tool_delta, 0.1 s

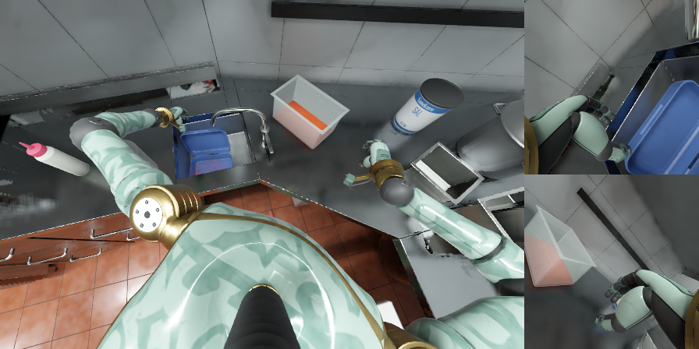R 309 467 256, 12 93 36, 30 -38 88, 30, tips 13 18 104, 18 60 106, 3 60 105. L -321 593 474, 1 100 9, -4 9 -100, 45, tips 13 -10 105, 18 -68 105, 4 -68 105. Camera 1495, 0 92 38, 100 0 0

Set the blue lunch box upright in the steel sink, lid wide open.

R500500501500500500501t500499500i500499500m500500500 L512497486497503502499t500501500i500500500m500500500
